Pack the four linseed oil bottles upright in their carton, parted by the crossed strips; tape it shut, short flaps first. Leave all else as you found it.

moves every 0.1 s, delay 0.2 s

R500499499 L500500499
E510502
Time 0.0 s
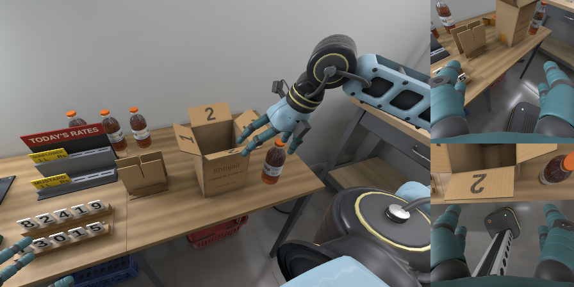C542 R531577337474595516594522526112t519434631i519566631m481566631r481434631e607547289 L428591274547544577587491452112t519566631i519434631m481434631r481566631e420610172 E460542

E535505
E568511
E599515
E616518
E616518
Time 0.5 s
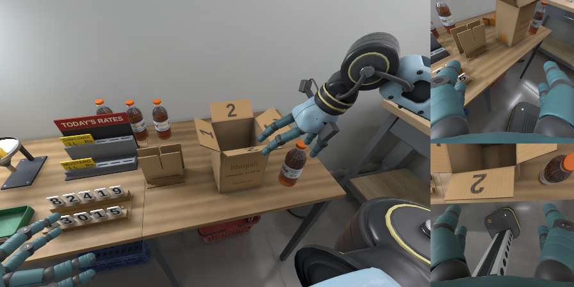C543 R548576331477595520597522511112t519434631i519566631m481566631r481434631e616546271 L436591286559544568578491438112t519566631i519434631m481434631r481566631e412609186 E469543

E597515
E563510
hold
hold
hold
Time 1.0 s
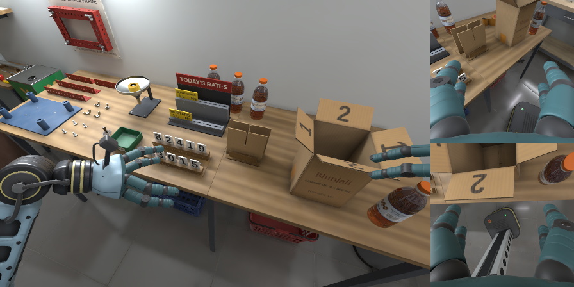C548 R592575295489595529590522462112t519434631i519566631m481566631r481434631e621545210 L471589311584544531538491408112t519566631i519434631m481434631r481566631e402608235 E499548

hold
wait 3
B506503492
B517508477
B530513460
B540517446
